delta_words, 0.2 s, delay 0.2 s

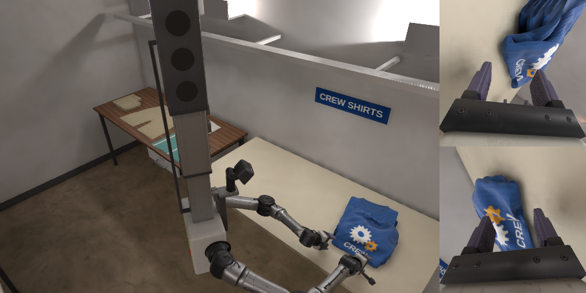R 646 1459 1037, 69 57 45, -48 82 -31, 63. L 505 1458 1180, 77 57 29, 53 -82 21, 64. Base. Camera 1529, -4 55 83, 100 7 0

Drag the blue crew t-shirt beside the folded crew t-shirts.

R right 22 down 18 away 15 tipnear 1 cw 1 tipleft 3 open 3 L right 23 down 18 away 11 tipnear 1 cw 1 tipleft 3 open 3 B500500500
